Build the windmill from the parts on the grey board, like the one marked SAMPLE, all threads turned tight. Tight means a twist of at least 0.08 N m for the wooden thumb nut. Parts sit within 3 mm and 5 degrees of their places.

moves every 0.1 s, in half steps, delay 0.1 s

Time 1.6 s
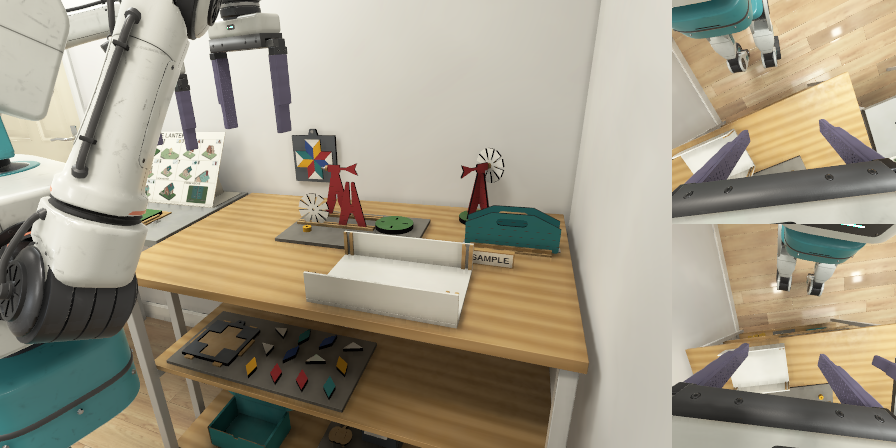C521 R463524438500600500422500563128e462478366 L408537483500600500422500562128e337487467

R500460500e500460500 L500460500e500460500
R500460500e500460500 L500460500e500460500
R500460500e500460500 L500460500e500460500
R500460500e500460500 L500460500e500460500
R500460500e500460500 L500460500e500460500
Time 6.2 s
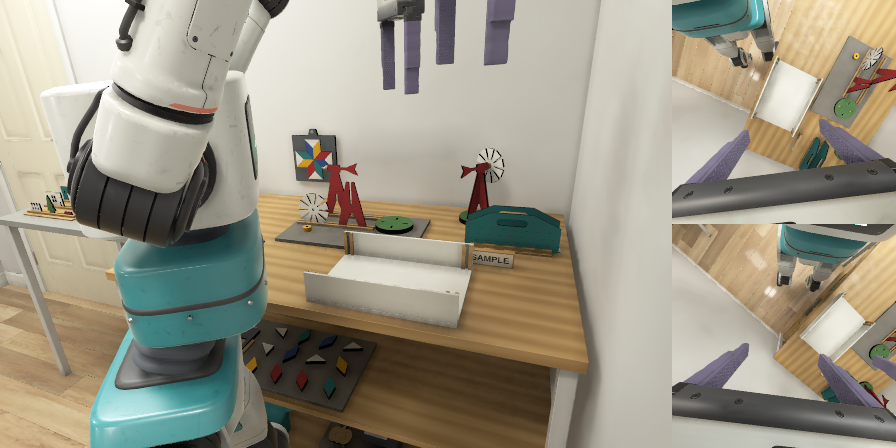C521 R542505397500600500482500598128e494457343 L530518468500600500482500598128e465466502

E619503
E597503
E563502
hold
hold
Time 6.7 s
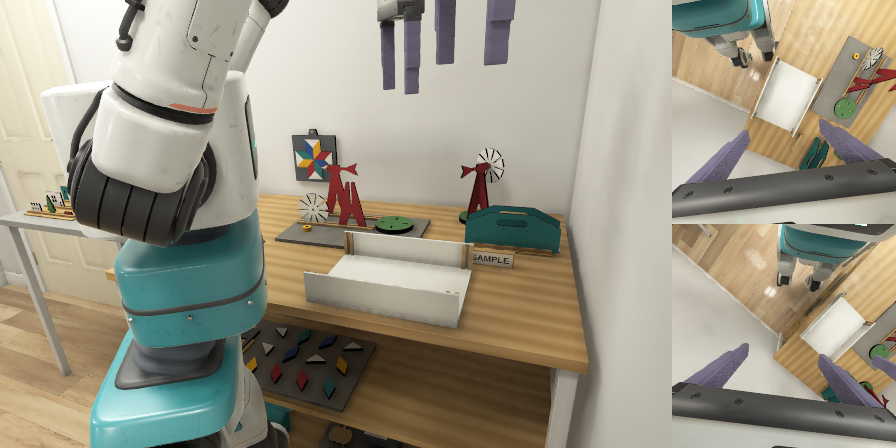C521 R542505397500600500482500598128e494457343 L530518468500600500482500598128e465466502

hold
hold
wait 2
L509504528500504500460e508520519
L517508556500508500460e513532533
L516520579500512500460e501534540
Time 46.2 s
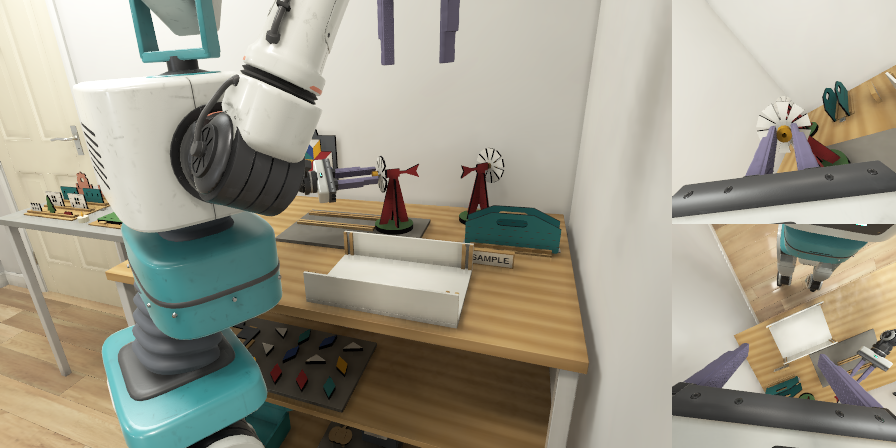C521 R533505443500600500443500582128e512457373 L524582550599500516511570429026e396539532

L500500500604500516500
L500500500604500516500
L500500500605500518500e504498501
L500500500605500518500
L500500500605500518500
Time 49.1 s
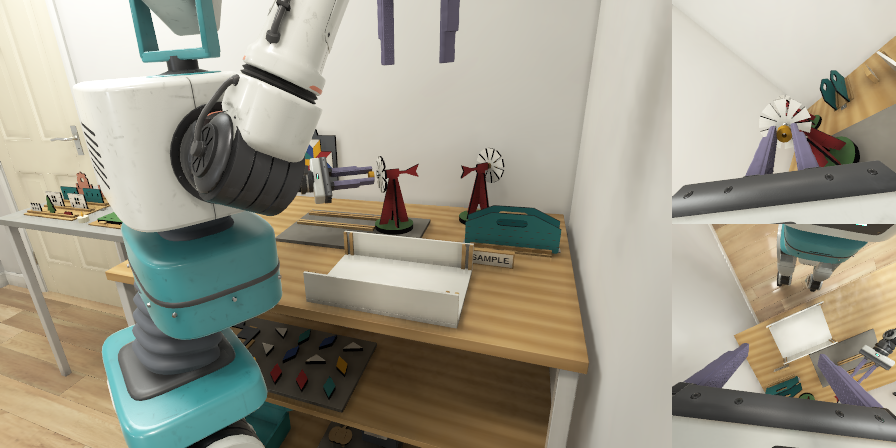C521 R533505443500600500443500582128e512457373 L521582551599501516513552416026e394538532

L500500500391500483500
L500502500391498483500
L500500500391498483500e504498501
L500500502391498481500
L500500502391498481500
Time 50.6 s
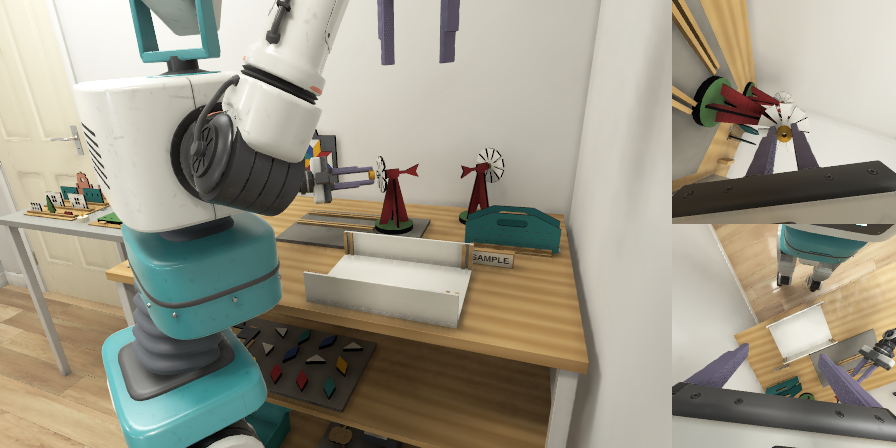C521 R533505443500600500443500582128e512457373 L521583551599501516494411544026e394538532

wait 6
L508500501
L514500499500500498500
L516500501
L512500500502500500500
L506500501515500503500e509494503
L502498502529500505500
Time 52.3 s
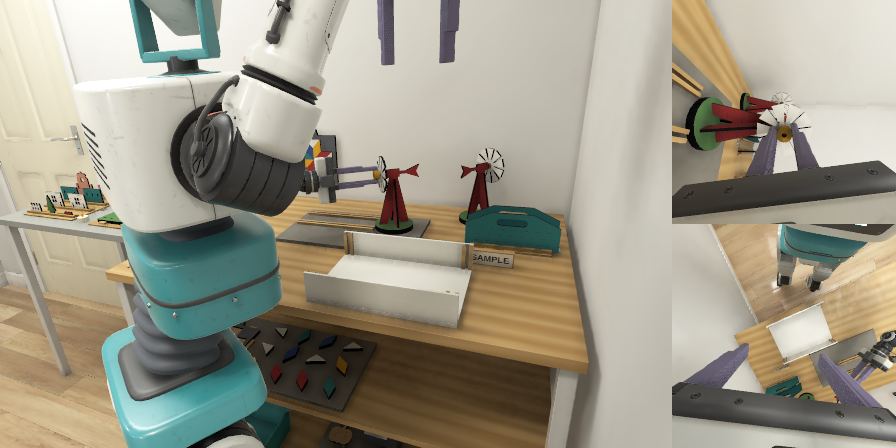C521 R533505443500600500443500582128e512457373 L524582551599500516499400509026e397538532

L500498500538500505500
L500498500536500506500
L500498500536500506500
L500498500538500505500
L500498500538500505500
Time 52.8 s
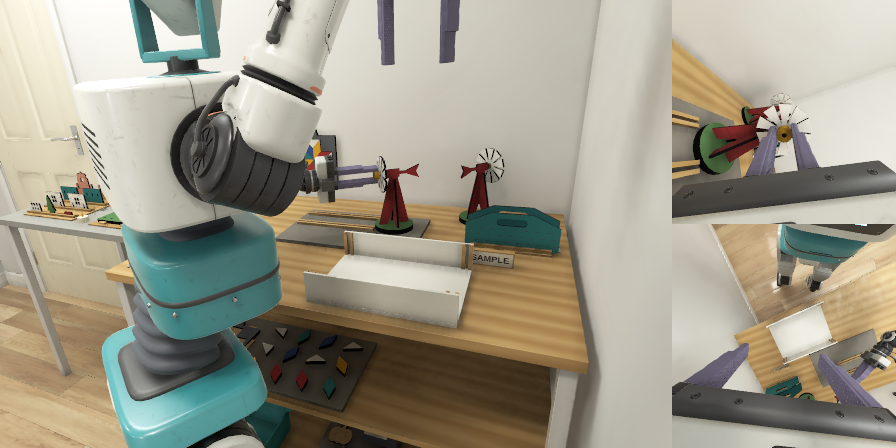C521 R533505443500600500443500582128e512457373 L524582551599500516504403474026e397538532

L500498500538500505500
L500498498538500505500e504496501
L500498498535500504500
L502498500533500504500
L502500500521500502500
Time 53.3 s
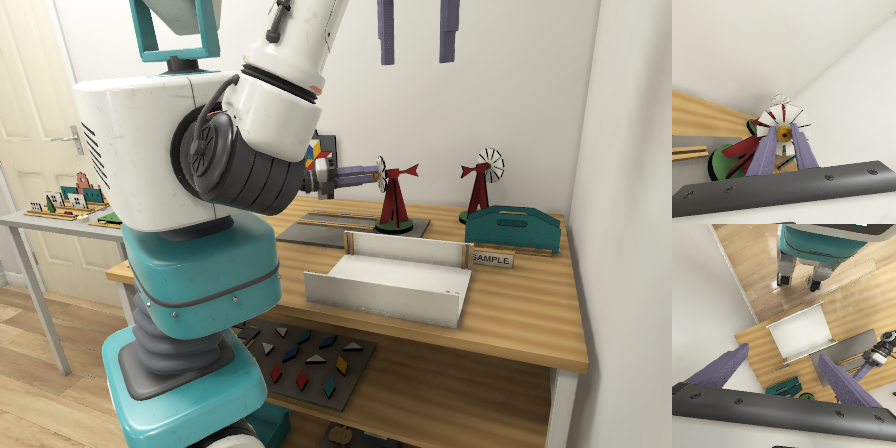C521 R533505443500600500443500582128e512457373 L524581551599500516510420440026e397538532

L500500500508500501500
hold
hold
L500500500500500500512
hold
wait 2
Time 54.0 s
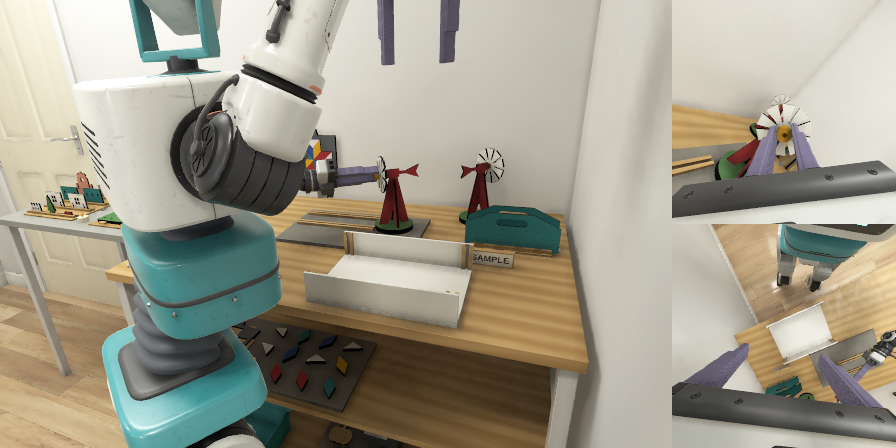C521 R533505443500600500443500582128e512457373 L524581551599500516510423437026e397538532

hold
hold
hold
L501502496
L501504492500500500462
L499504494
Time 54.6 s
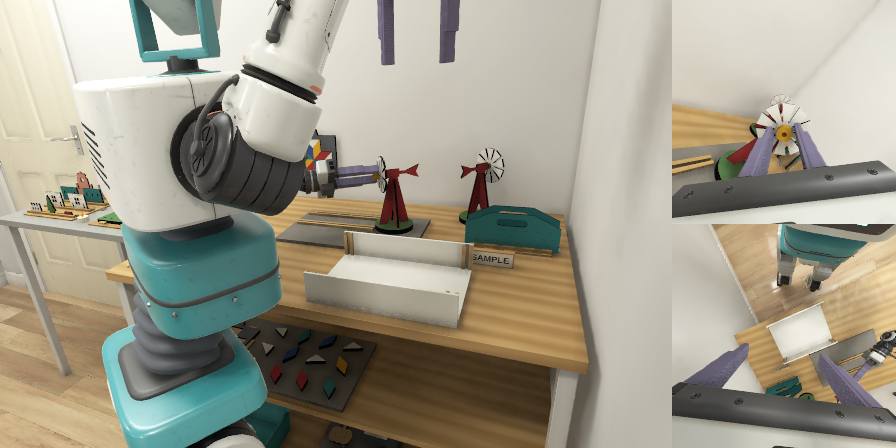C521 R533505443500600500443500582128e512457373 L525582550599500516510423437038e397538532

hold
hold
hold
hold
hold
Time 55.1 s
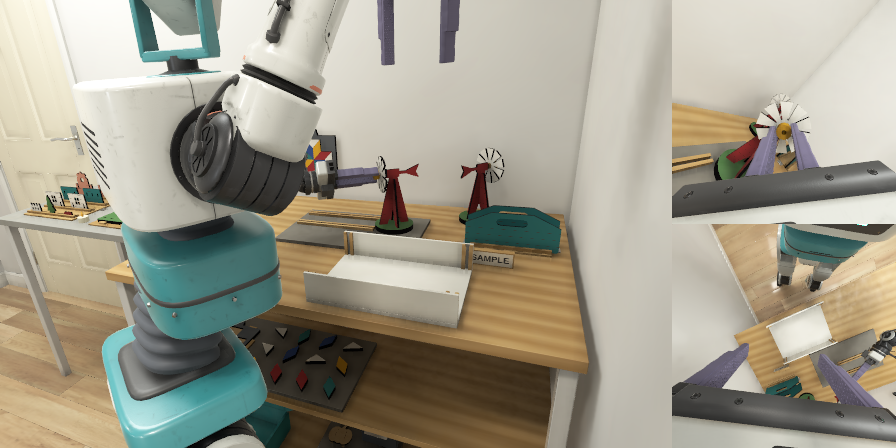C521 R533505443500600500443500582128e512457373 L524582550599500516510423437026e397538532

hold
hold
L502500500542500507500
L502500500584500513500
L500500500599500517500
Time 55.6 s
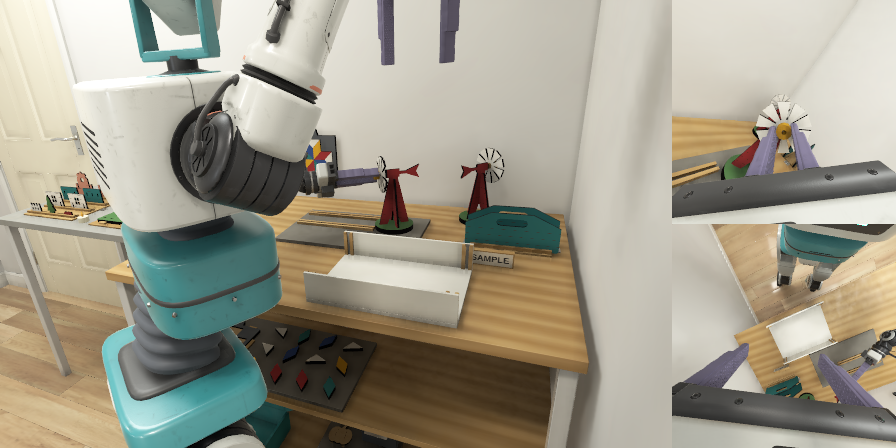C521 R533505443500600500443500582128e512457373 L525582550599500516513446417026e397538532

L500500500599500517500e502496502
L500500500598500515500
L500500500599500517500
L500500500601500516500
L500500500601500516500e506500501
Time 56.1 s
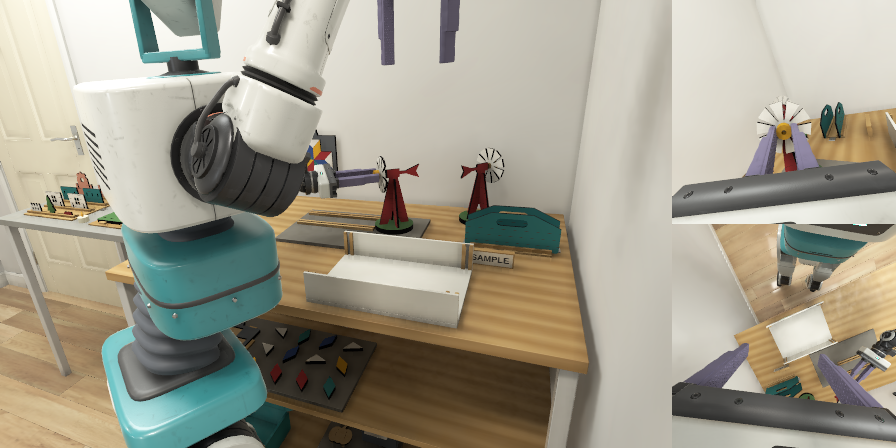C521 R533505443500600500443500582128e512457373 L524582550599500516515537408026e397538532

L500500500599500517500
L502498502599500517500
L502500500600500514500
L500500500600500514500
L500500500599500517500e504496501
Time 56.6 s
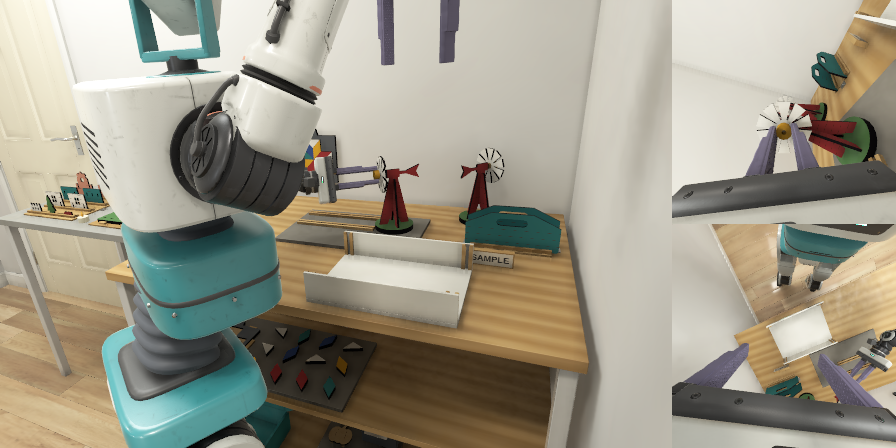C521 R533505443500600500443500582128e512457373 L524582550599500516502599486026e397539532

L502500500599500517500
L502500500601500516500
L500500500601500516500
L500500502598500515500
L502500500592500514510e504498501
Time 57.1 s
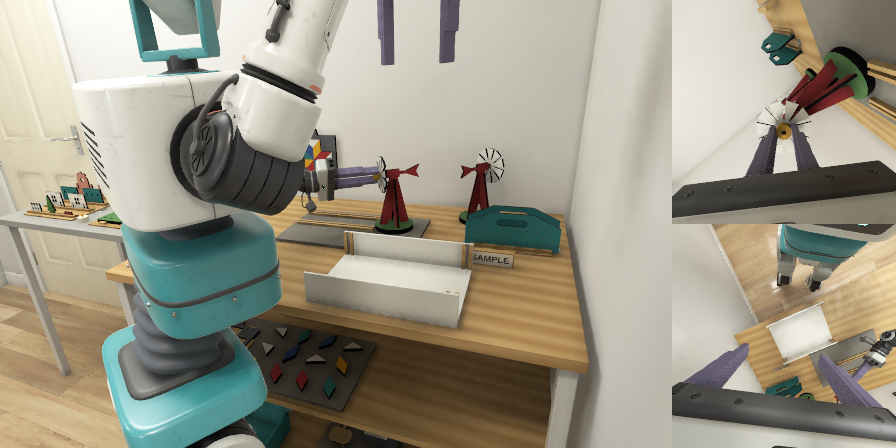C521 R533505443500600500443500582128e512457373 L525582550599500516489575565026e397538532

L502500500559500510500
hold
hold
L500500500493500497500
L500502500456500492500
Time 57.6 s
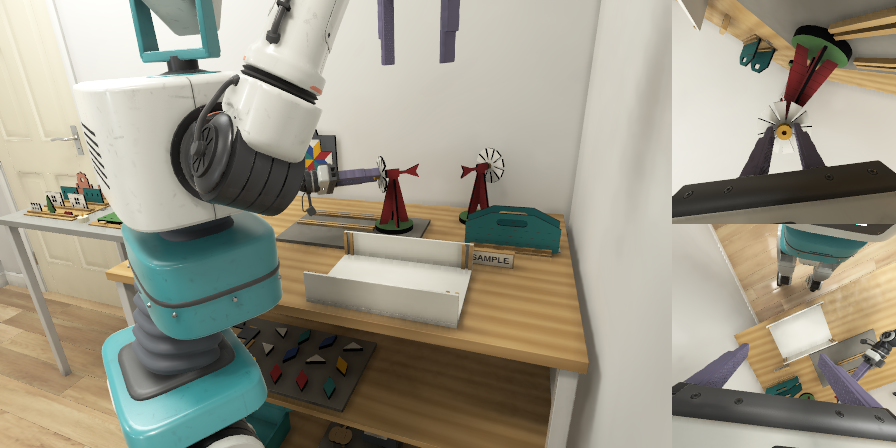C521 R533505443500600500443500582128e512457373 L525582550599500516487557581036e398538532

L500502500416500487500
L500500500399500484500
L500498500397500482500
L500498500395500482500e504498501
L498500500395500482500
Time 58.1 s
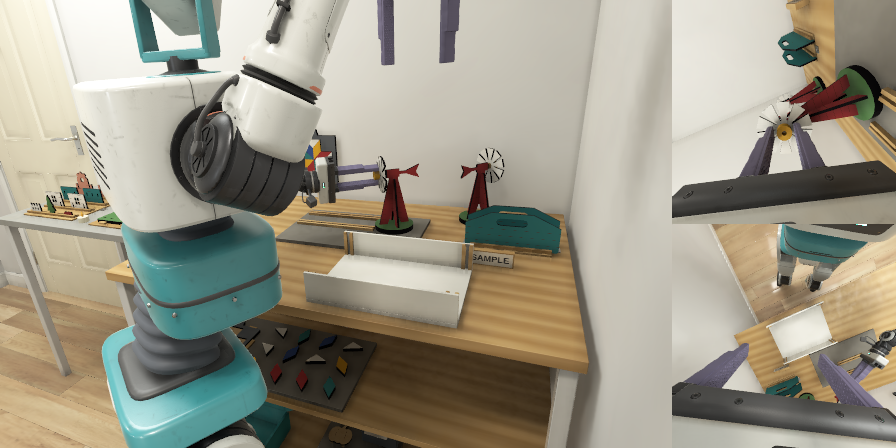C521 R533505443500600500443500582128e512457373 L525582550599500516499600505036e397538532

L500500500395500482500
L500502500397500482500
L500500500397500482500
L500500500395500482500e504498501
L500500500395500482500
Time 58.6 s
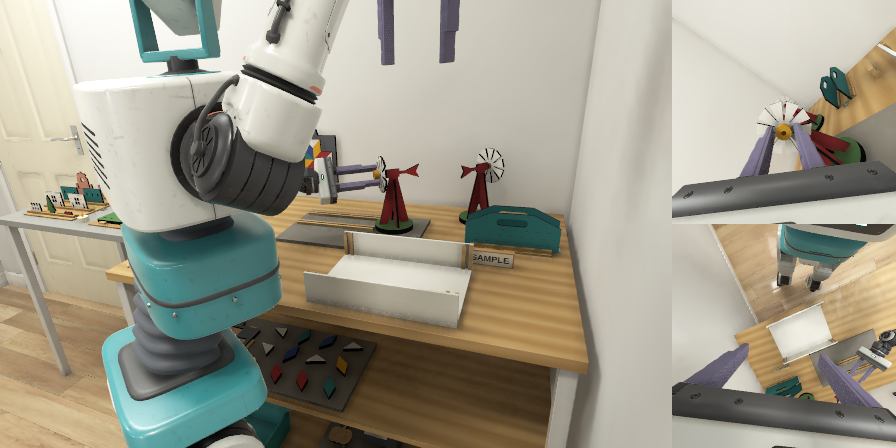C521 R533505443500600500443500582128e512457373 L525582550599500517514550415036e397538532

L500498500397500482500
L500500500397500482500
L500500500395500482500e504496501
L500502500395502482500
L500500500397500482500
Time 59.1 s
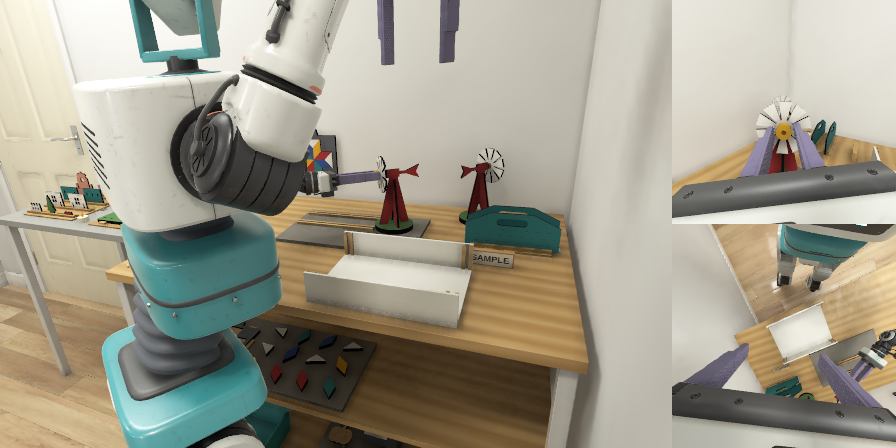C521 R533505443500600500443500582128e512457373 L525582550599500516515463408036e398538532

L500502500396500484500
L500498500395500482500
L500498500397500482500
L500502500395500482500e504498501
L500500500395500482500
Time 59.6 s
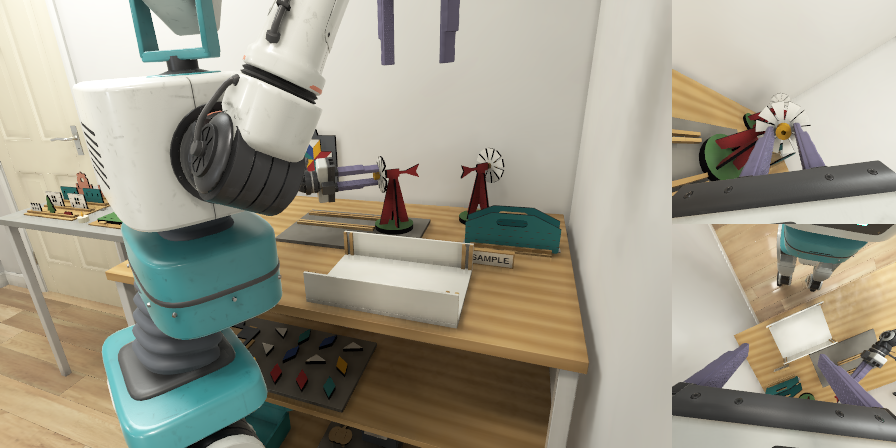C521 R533505443500600500443500582128e512457373 L525582550599500516503402481036e397538532

L500500500398500484500
L500500500398500484500
L500500500395500482500
L498500500395500482500e502494502
L498500502403500483464
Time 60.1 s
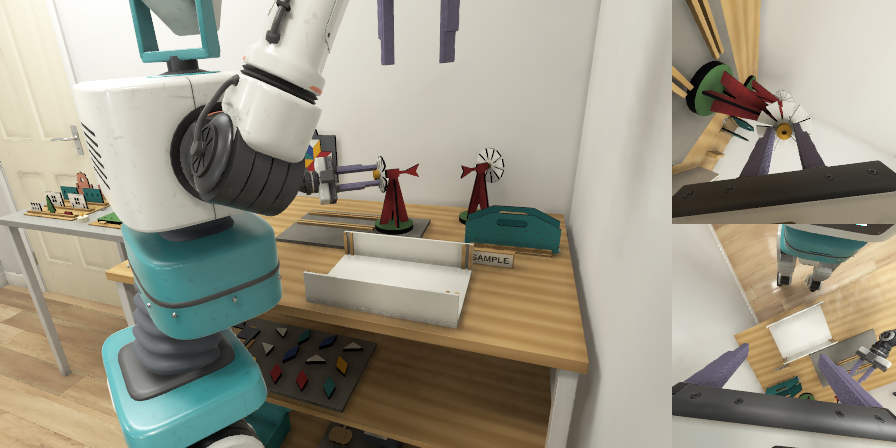C521 R533505443500600500443500582128e512457373 L525582550599500516488431571036e397538532

L502500500435500489500
L500502500473500497500
L500500500500500500500
L500500500519500503500
L500500500554500508500
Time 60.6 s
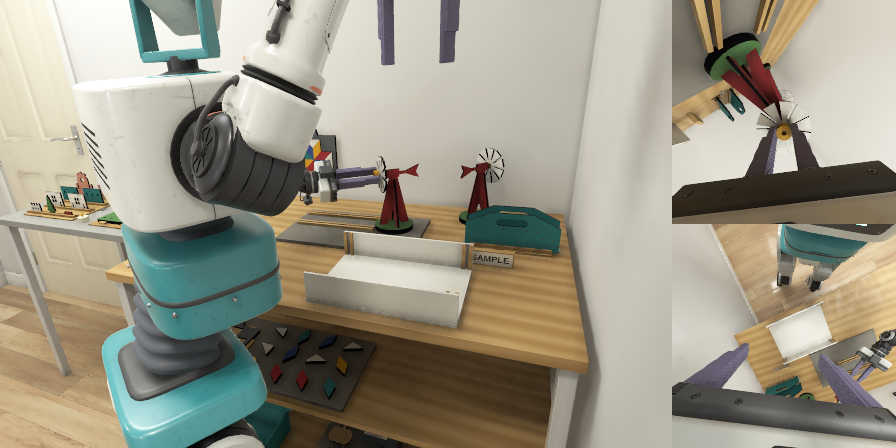C521 R533505443500600500443500582128e512457373 L525582550599500516486445582026e397538532

L500500500586500515500
L500500500601500516500
L500500500602500516500
L500500500603500518500e504496501
L500500500603500518500
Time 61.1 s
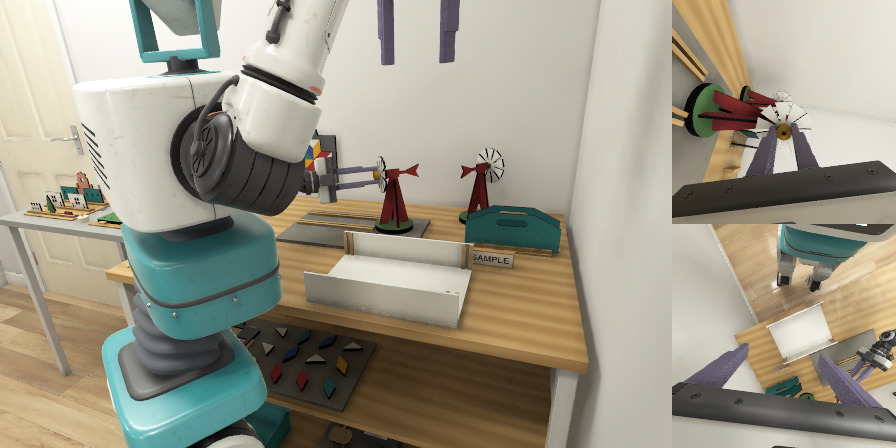C521 R533505443500600500443500582128e512457373 L525582550599500516498401512026e397538532

L502500500602500516500
L500500500602500516500
L500500500603500518500
L500500500603500518500e502496502
L500500500603500518500
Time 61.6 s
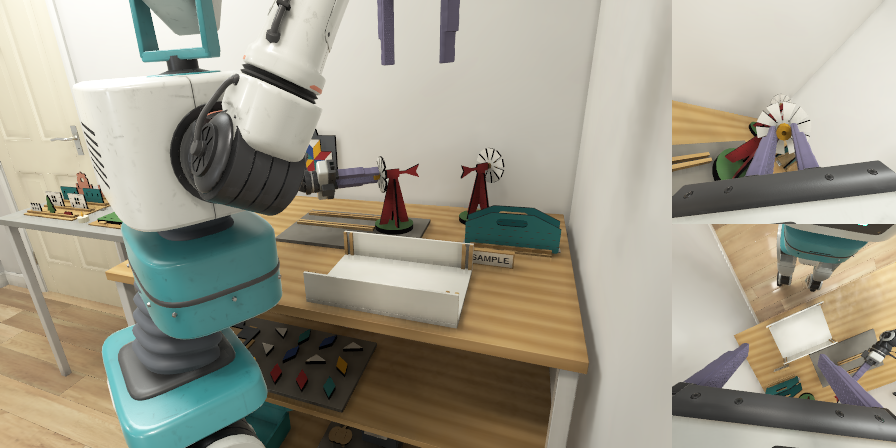C521 R533505443500600500443500582128e512457373 L525582550599500516512435425026e397538532

L502500500603500518500
L500500500602500516500
L500502500602500516500
L500500500603500518500e504496501
L500500500603500518500
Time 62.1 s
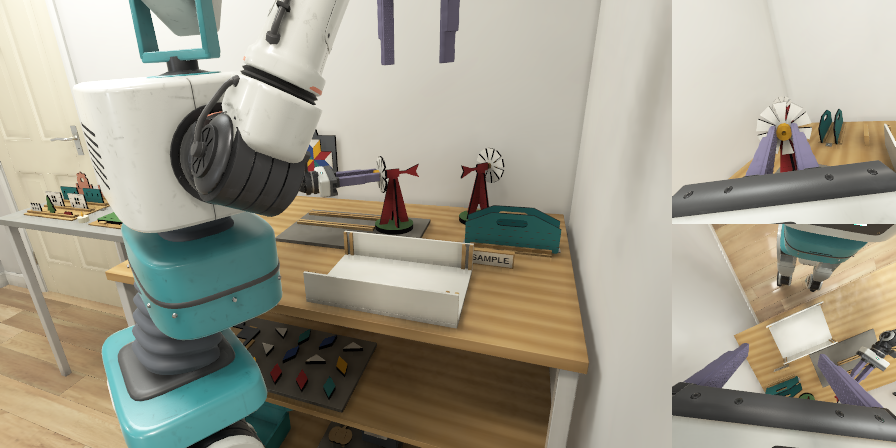C521 R533505443500600500443500582128e512457373 L525582550599500516515537408026e397538532

L502500500603500518500
L502500500603500518500
L500500500603500518500
L500500500603500518500e502496502
L500500500602500516500
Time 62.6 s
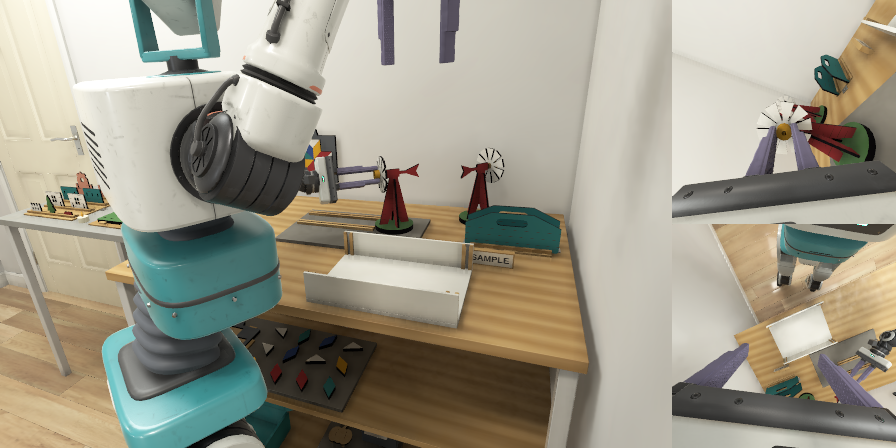C521 R533505443500600500443500582128e512457373 L525582550599500516505595470026e397538532

L500500500596500515500
L500500500561500509500
L500500500521500504500
hold
hold
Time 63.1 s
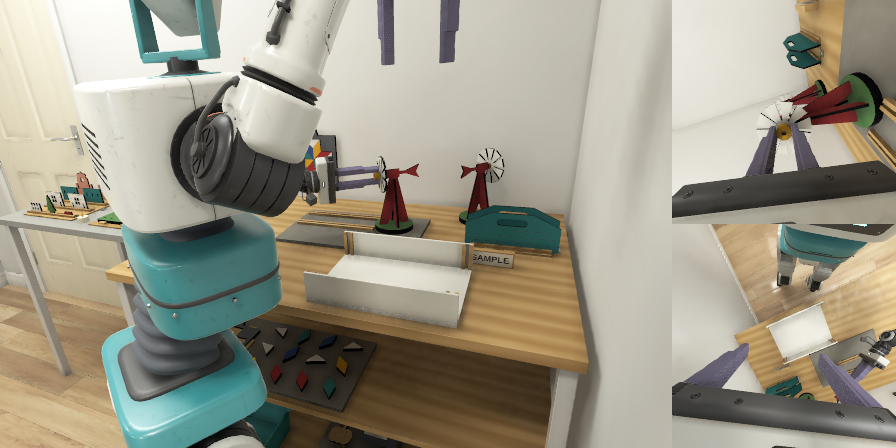C521 R533505443500600500443500582128e512457373 L525582550599500516497599516026e397538532

L500500500544500506500
L500500500586500515500
L500500500601500516500e504496501
L500500502596500515510
L502500502563500511500
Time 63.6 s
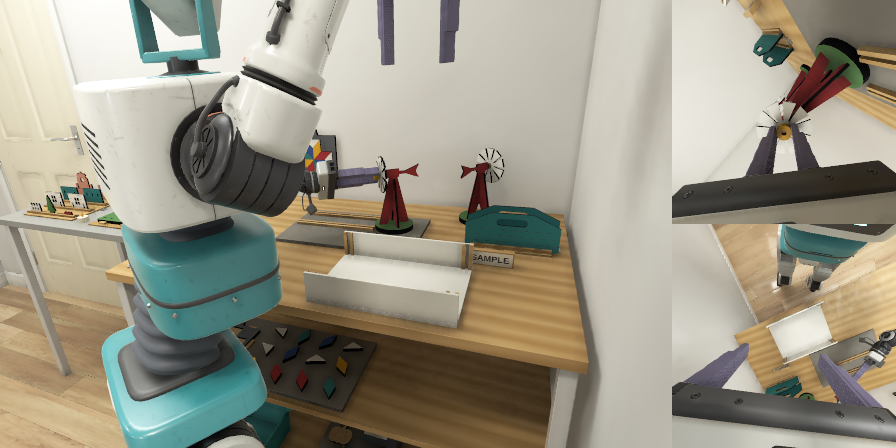C521 R533505443500600500443500582128e512457373 L525582550599500516488565575026e398538532

L502500500525500506500
L500500498506500501500
hold
hold
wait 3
L500500500456500494500
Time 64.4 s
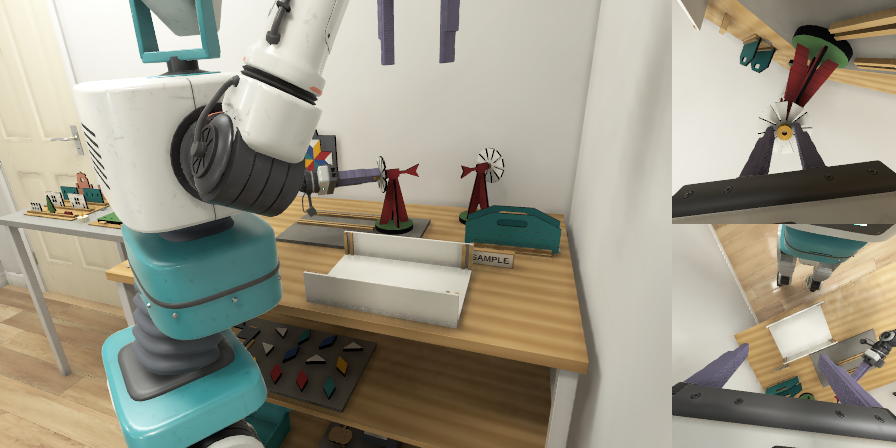C521 R533505443500600500443500582128e512457373 L525582550599500516487556582036e398538532

L500500500412500485500
L500500500397500482500
L500498502397500482500e504496501
L500498502397500482500
L500500500395500482500
